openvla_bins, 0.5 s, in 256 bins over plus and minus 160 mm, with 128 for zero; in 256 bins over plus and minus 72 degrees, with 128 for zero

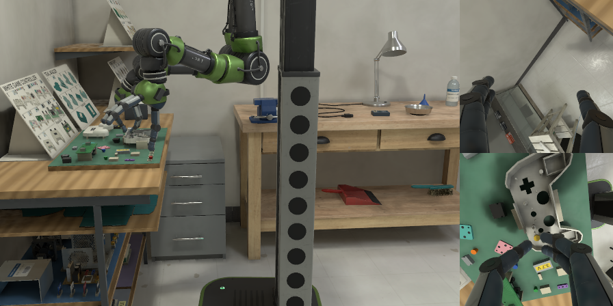R -374 -91 1861, 1 97 26, 99 2 -14, 13, tips 0 -15 146, 12 14 147, -12 15 147. L -253 -52 1287, -44 88 -16, 63 43 65, 126, tips 0 75 145, 12 -74 147, -12 -74 147. Base. Camera 474, -1 -97 -26

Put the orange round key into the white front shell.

128 127 131 128 128 128 26 128 128 128 128 128 128 128 128 128 128 126 130 128 128 128 255 128 128 128 128 128 128 128 128 128 124 146 133
